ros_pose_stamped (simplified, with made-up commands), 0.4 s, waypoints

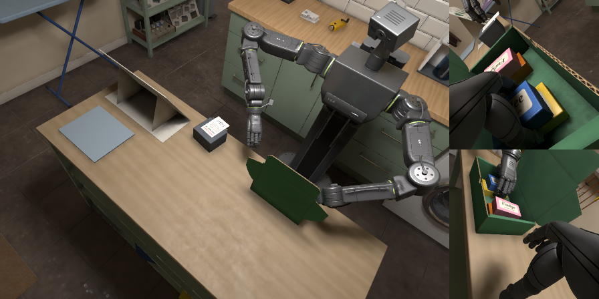R 453 -228 960, 5 5 -100, 70 71 8, 76, tips 13 -5 104, 17 84 106, 4 84 105, -11 84 102, -23 84 88. L 517 64 868, 0 0 -100, 0 100 0, 50, tips 12 -7 104, 18 -70 105, 3 -70 105, -10 -71 102, -23 -66 92. Base. Camera 1200 66 1918, -51 -30 -81, -63 77 12
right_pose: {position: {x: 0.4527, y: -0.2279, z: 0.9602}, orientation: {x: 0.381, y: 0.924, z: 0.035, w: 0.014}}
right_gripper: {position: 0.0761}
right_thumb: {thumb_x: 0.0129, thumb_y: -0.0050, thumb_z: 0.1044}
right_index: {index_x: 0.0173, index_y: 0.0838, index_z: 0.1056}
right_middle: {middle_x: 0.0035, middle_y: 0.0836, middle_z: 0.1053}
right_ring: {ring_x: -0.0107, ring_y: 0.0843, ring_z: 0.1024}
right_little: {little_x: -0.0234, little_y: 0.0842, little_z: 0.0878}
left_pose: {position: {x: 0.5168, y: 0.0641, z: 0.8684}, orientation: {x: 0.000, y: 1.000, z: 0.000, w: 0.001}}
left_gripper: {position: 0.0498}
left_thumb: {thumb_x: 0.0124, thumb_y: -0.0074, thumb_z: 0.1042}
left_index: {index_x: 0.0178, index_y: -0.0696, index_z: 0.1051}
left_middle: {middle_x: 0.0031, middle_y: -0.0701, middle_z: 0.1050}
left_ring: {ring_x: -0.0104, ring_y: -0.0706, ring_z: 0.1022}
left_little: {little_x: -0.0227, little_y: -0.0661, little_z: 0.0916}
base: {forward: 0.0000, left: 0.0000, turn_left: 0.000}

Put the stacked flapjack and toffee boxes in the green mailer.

right_pose: {position: {x: 0.4536, y: -0.2276, z: 0.9596}, orientation: {x: 0.381, y: 0.924, z: 0.036, w: 0.014}}
right_gripper: {position: 0.0762}
right_thumb: {thumb_x: 0.0129, thumb_y: -0.0054, thumb_z: 0.1045}
right_index: {index_x: 0.0173, index_y: 0.0829, index_z: 0.1056}
right_middle: {middle_x: 0.0036, middle_y: 0.0830, middle_z: 0.1053}
right_ring: {ring_x: -0.0107, ring_y: 0.0839, ring_z: 0.1023}
left_pose: {position: {x: 0.5168, y: 0.0643, z: 0.8677}, orientation: {x: 0.000, y: 1.000, z: 0.000, w: 0.000}}
left_gripper: {position: 0.0351}
left_thumb: {thumb_x: 0.0121, thumb_y: -0.0295, thumb_z: 0.1011}
left_index: {index_x: 0.0175, index_y: -0.0585, index_z: 0.1040}
left_middle: {middle_x: 0.0034, middle_y: -0.0633, middle_z: 0.1037}
left_ring: {ring_x: -0.0101, ring_y: -0.0678, ring_z: 0.1021}
left_little: {little_x: -0.0227, little_y: -0.0660, little_z: 0.0916}
base: {forward: 0.0000, left: 0.0002, turn_left: 0.000}
